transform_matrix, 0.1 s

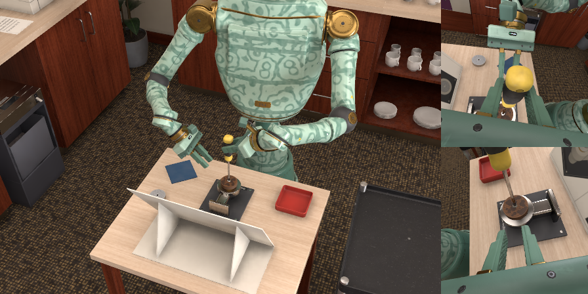R 394 -153 138, 12 69 -71, 98 -18 -1, 23. L 418 -66 246, -30 -77 -56, -94 35 2, 32. Base. Camera 1627 203 1342, -73 -18 -66, -22 97 -2
right matrix: 0.135 0.984 0.116 0.394 0.698 -0.178 0.693 -0.153 0.703 -0.013 -0.711 0.138; gripper: 0.023
left matrix: -0.183 -0.937 -0.298 0.418 -0.528 0.350 -0.774 -0.066 0.829 0.016 -0.558 0.246; gripper: 0.032
base: 0.000 0.000 0.000

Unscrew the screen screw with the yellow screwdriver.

right matrix: 0.136 0.984 0.116 0.395 0.698 -0.178 0.694 -0.153 0.703 -0.013 -0.711 0.138
left matrix: -0.186 -0.937 -0.296 0.418 -0.529 0.349 -0.774 -0.066 0.828 0.012 -0.560 0.236; gripper: 0.000
